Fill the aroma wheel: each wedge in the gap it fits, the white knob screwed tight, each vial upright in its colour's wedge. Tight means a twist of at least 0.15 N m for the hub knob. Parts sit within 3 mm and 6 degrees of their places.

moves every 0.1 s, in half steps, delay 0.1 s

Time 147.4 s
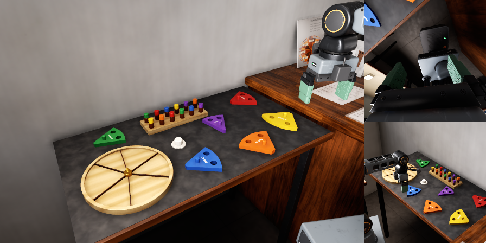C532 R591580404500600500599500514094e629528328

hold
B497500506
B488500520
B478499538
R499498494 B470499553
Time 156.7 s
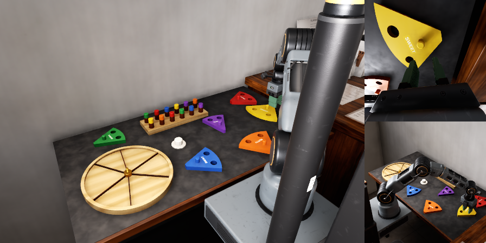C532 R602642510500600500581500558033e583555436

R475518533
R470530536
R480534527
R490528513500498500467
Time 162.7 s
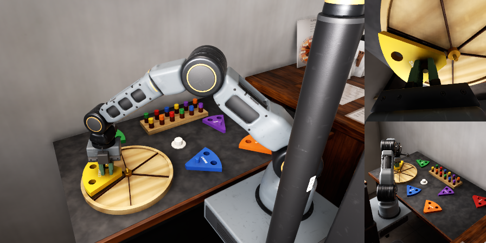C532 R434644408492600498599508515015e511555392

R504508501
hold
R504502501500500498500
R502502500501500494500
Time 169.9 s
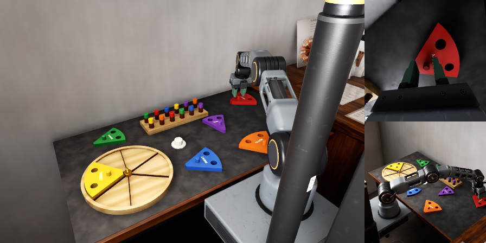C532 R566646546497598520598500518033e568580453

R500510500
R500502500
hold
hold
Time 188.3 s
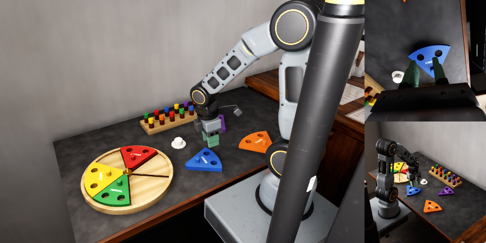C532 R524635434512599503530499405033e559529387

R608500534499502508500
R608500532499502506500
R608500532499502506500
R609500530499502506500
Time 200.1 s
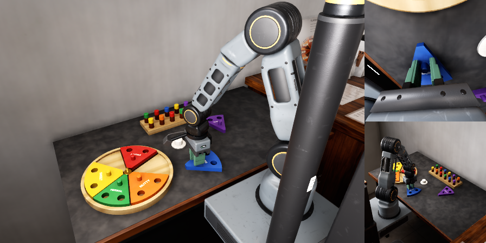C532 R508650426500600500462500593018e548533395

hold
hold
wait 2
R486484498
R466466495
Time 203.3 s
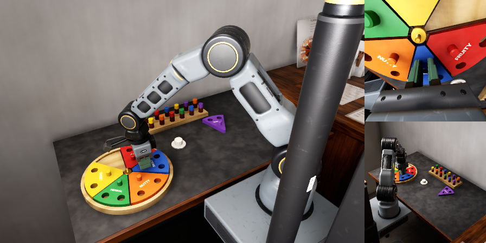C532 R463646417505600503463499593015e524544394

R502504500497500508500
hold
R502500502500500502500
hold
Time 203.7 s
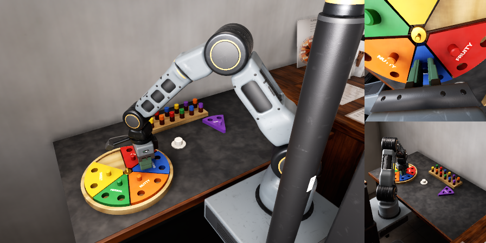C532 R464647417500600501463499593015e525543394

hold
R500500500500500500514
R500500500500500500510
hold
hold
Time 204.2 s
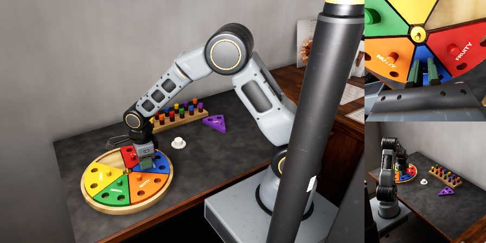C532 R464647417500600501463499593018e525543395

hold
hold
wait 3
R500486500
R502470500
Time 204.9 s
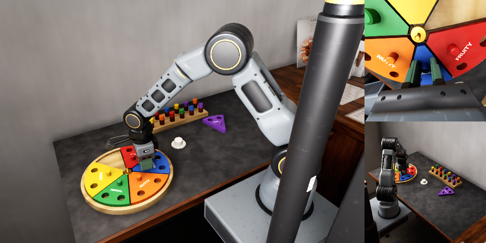C532 R464646417500600501463499593025e525543395

R513460510
R527460524500500500508
R548474546500502500500
R567490563
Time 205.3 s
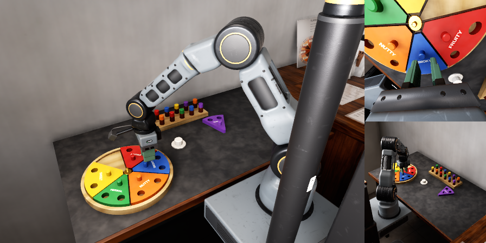C532 R468638421499600501463499593025e530540394

R578500572498504500500
R582500577
R584500577500502498500
R584500577502502498500
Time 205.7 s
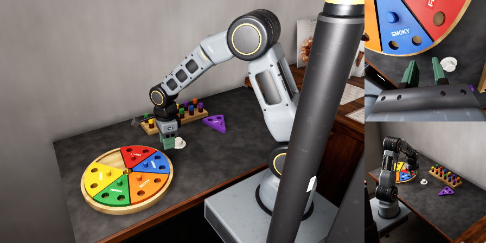C532 R484638437499600500465500594033e539536398

R583500579502504500500
R583500579500504500500
R583500579
R583500579500502498500
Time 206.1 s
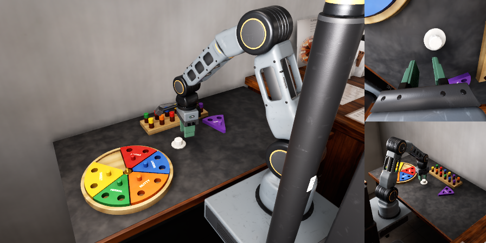C532 R502638454499600500467500594033e546535403

R583502579500504498500
R583502579
R583500579502502498500
R582502577502502498500
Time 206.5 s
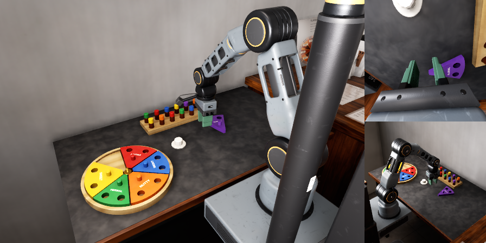C532 R520638471499600500469500595033e551537410

R571508567500504500500
R557514555
R535518536
R516518517
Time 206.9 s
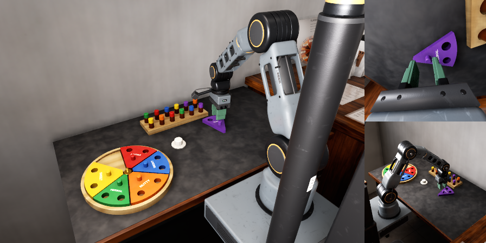C532 R535640484499600499471500596033e555540418

R505512505
hold
hold
hold
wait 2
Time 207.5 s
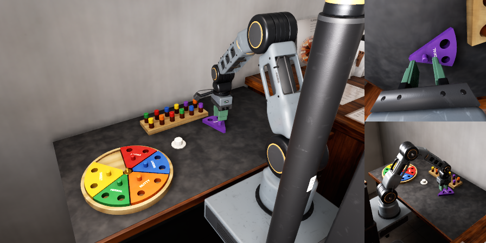C532 R536642485500600500471500596033e556541421

R498516502500500498500
R498534502
R498538502502500498500
R500530500502500498467
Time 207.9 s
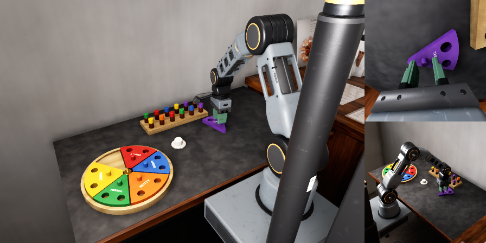C532 R535647486501600500471500596033e555543422

R500520500
R500510500
hold
R500500500
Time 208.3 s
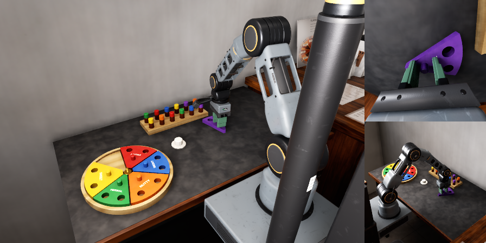C532 R535650486501600501471500596029e554545425

hold
hold
hold
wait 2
R489486492500498500500
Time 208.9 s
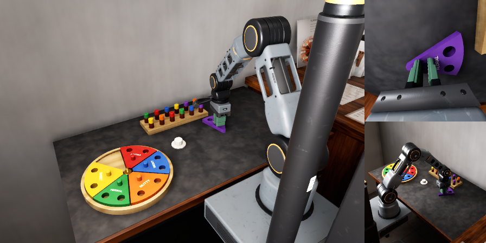C532 R535650486501600501471500596014e554545425

R472466482500496502500
R448442468502494502500
R430428457502490500500
R417438447500488500500
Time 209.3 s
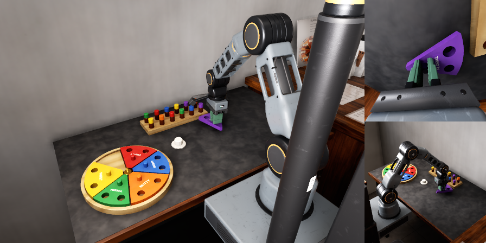C532 R529643482500600501468499595014e553541419

R412458442500490500500
R409480444502490502500
R409494444502488502500
R409500444502488502500
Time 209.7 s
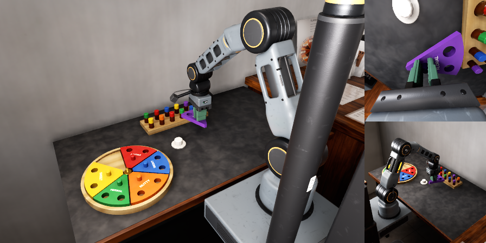C532 R511633470500600503461497592014e549537409

R410500442500488502500
R410500442500488502500
R409502444502490502500
R407502444502490502500
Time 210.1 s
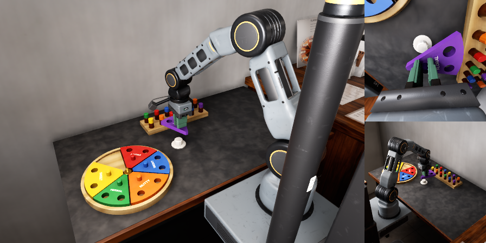C532 R491633457499600504452496588014e542538405

R408500442502488502500
R408500442502488502500
R409500444502488502500
R409500444500488502500
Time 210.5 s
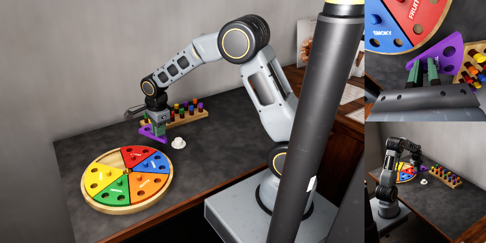C532 R472633445498600505445495584014e533540402

R407502444500488502500
R407502444502490502500
R411504444502490502500
R423516450502490502500
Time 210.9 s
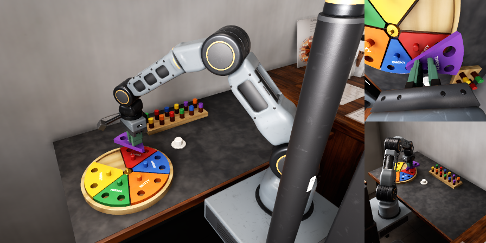C532 R452634432497600506439493579014e523546399

R437530460500492502500
R461532476500494502500
R483526489
R496514497
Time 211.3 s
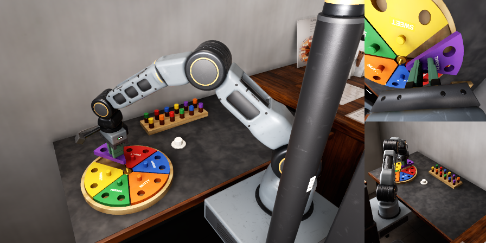C532 R438639423496600506434493575014e514553397

hold
hold
hold
hold
R500508500
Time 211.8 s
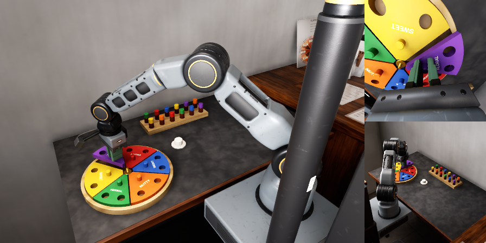C532 R438640423495600506434492574014e513554397

R502516498502498500500
R502520498
R500516498
R500512498
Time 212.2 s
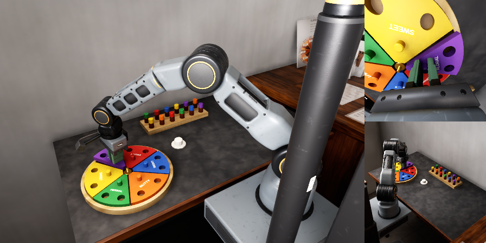C532 R438644423495600507433492574014e512555397

R502508498
R504504499
R502502498
R502502498496500497500
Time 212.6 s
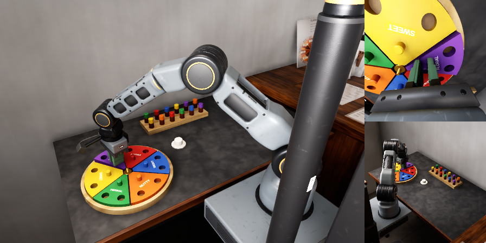C532 R438645422495600507433491574014e512555397

R500504500493500493500
R500504502493500493500
R500504502495500493500
R500502502496500497500
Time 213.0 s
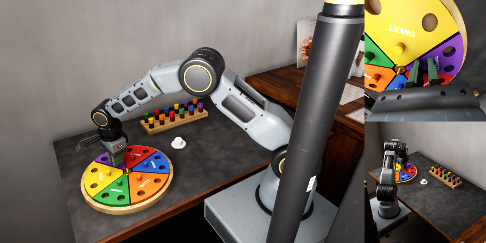C532 R438646422499600502433497574014e511557398

hold
R500500502500500500500
hold
hold
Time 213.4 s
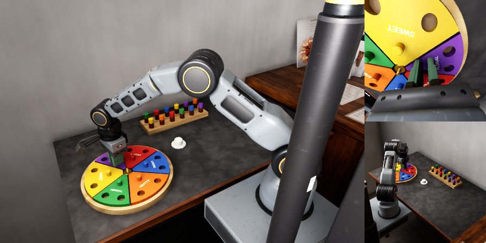C532 R438646423500600501433499574014e510558398

R500500500500500500514
R500500500500500500510
hold
hold
hold
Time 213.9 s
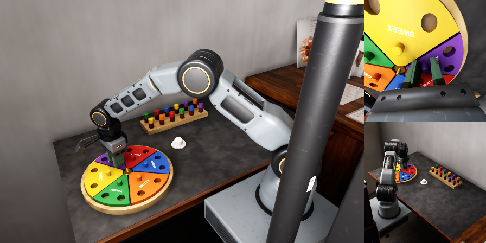C532 R438646423500600501433499574028e510558398

hold
hold
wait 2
R500484500
R502468502
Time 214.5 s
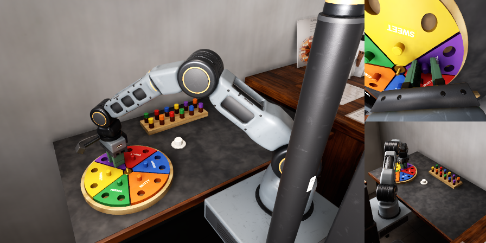C532 R438646423501600501433500574024e510558398

R515458508500498500500
R532460519500494500524
R555474537500488500500
R579490552500482500500
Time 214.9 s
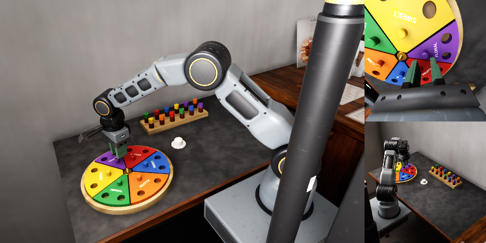C532 R443638425500600501431499572024e514554398

R592498560498480500500
R598500561498480500500
R598500561500480500500
R598500563500480500500
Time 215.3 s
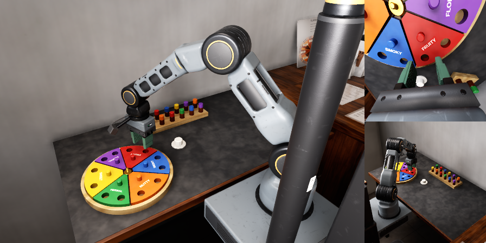C532 R463638439500600500421500561048e525546402

R598500563500480500500
R596502561500480498500
R585514553500482498500
R566526544500486500500
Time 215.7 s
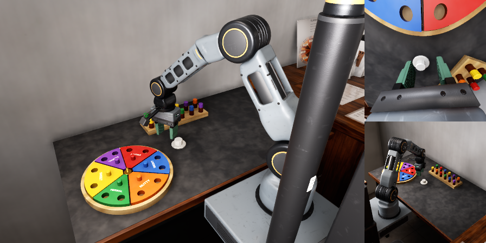C532 R483638452500600500412499548048e536541406

R540530528500492498500
R518526513500496498500
R506516503
hold
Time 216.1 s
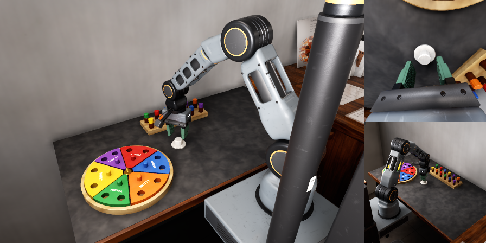C532 R491644457500600500410500543048e538541410

hold
hold
hold
R498516498
R496532497
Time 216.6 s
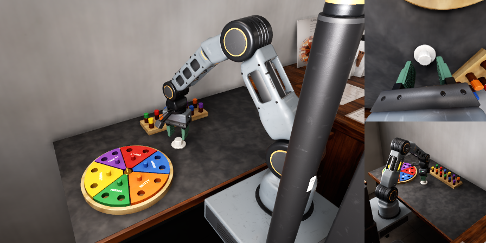C532 R491644457500600500410500543048e538542410

R498538498
R500532498500498500460
R500520498500498502460
R500510500500500502460
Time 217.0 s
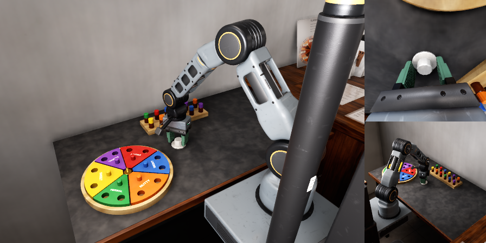C532 R491652457500600500409500542048e535544413

hold
R500502500502500500460
hold
R500500500
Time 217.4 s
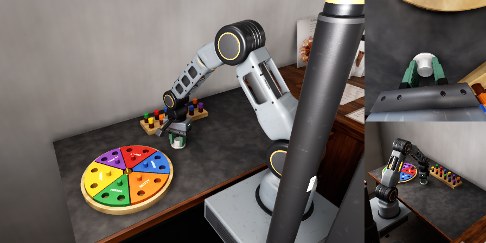C532 R491653457499600501410499543031e535545413

hold
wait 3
R488484488500490500500
R476464474500476500500
R456440455500456500500
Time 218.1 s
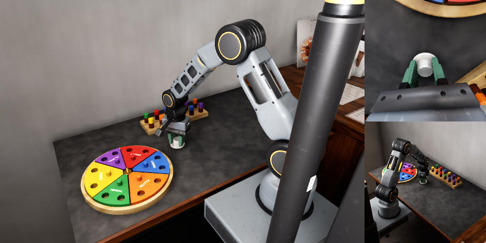C532 R489650455499600501407499538031e535544412

R440428439498440500500
R430428427498430500500
R425440422500424500500
R423464420500422500500
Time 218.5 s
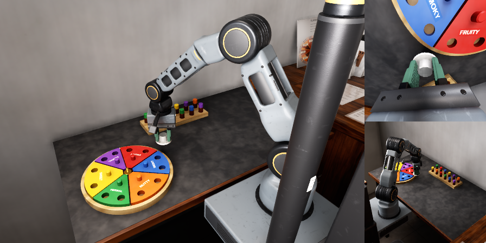C532 R476636441500600500400500493031e535540403

R421486417498420500500
R422498416498420500500
R423504418498422502500
R432516427498430502500
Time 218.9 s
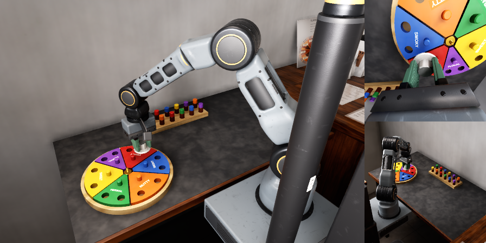C532 R459632423500600500422500438031e529541396

R444526441500444500500
R465530462500466500500
R484526483500484502500
R496516497
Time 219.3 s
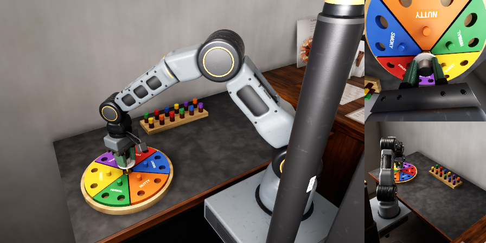C532 R449638412501600500448500415031e521546392

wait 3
R500500500
hold
hold
R502508500
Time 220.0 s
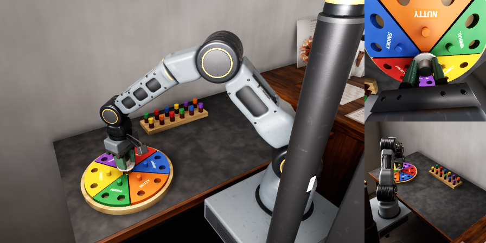C532 R449639412500600500449500414031e520546392

R502514498498500498500
R502516498
R500514500
R500512500
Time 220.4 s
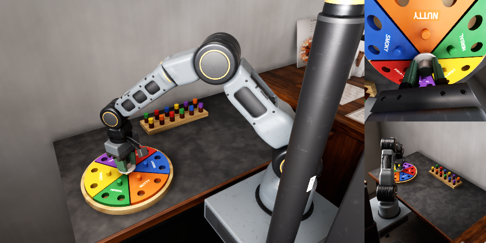C532 R449642412501600499449500414031e519547393

R500512500
R500510500
R500506500
R500502500
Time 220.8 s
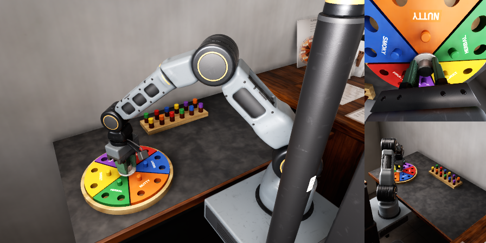C532 R449644411501600499449500414031e518548393

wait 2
R500502500502548502505
R498502500502598500500
R498502500500618500500
R498502500500618500500
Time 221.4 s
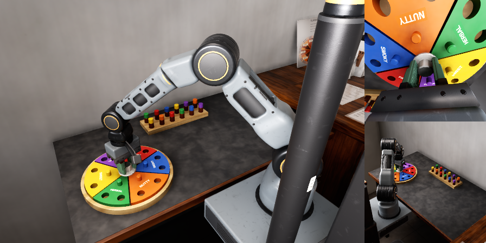C532 R449644411500600499422500437031e518548393

R498502500500618500500
R498502500500618500500
R496502499500618500500
R496502499500618500500
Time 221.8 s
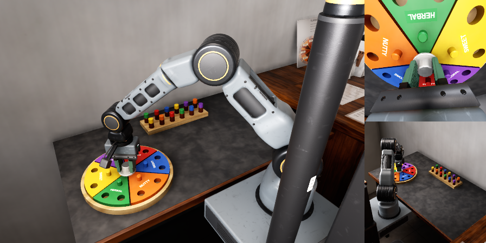C532 R449644411499600499402499520031e518548393

R496502501500618500500
R496502501500618500500
R498502502500618500500
R498502502500618500500
